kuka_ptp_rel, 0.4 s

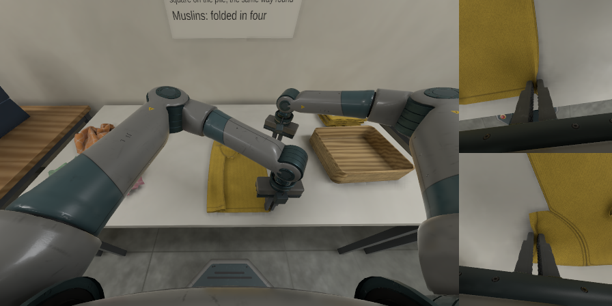R joints 90 36 -105 92 -90 74 -91, 647 -214 14, 0 1 -100, 54 84 1, 8. L joints 87 -7 -103 111 82 -80 118, 364 -147 14, 0 0 -100, -1 -100 0, 9. Torso joints 654. Base. Head 0 49. Camera 133 -2 576, 66 0 -75, 0 -100 0

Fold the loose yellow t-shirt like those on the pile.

R: PTP_REL {A1 -0.13, A2 -0.36, A3 0.13, A4 -0.30, A5 -0.05, A6 -0.17, A7 0.13}
R: GRIP(7.3)
L: PTP_REL {A1 0.03, A2 0.54, A3 -0.05, A4 0.58, A5 -0.09, A6 0.02, A7 0.00}
L: GRIP(7.6)
